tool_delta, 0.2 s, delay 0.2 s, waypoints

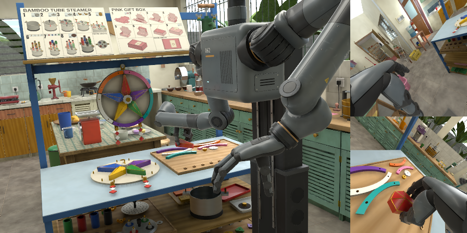R 12 448 1697, 0 100 0, 80 0 60, 41, tips 17 17 123, 26 76 124, 6 73 124, -13 42 57. L 134 298 694, -20 98 2, 98 20 -9, 96, tips 17 13 122, 29 -106 123, 6 -107 125, -18 -107 121. Base. Camera 1381, -1 18 98, 100 7 0

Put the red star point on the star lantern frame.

R519466500501500464486t502518497i499490498m500492498r500500500 L500499500499500500500
